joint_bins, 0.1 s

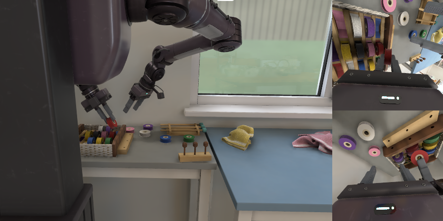R joints 74 43 -93 91 -46 3 71, 539 -71 138, 16 53 -83, -90 42 9, 68. L joints 86 34 -115 100 -35 6 -26, 447 4 116, -1 -52 -85, 0 -85 52, 18. Torso joints 798. Camera -468 -228 411, 96 0 -27, 0 -100 1

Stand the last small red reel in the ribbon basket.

132 118 124 120 125 122 143 159 132 129 125 132 121 126 129 1 129
